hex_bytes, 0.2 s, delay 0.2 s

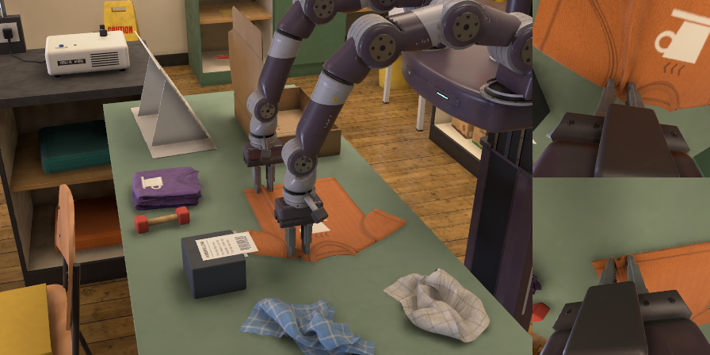R -15 800 1473, 0 100 0, 96 0 27, 24. L 62 801 1188, 0 100 0, 96 0 27, 24. Base. Camera 815, 0 47 89, 100 1 0

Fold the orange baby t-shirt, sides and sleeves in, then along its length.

8007FE7F97EA7FC800CA78017FF7F4800800800CAC800800800
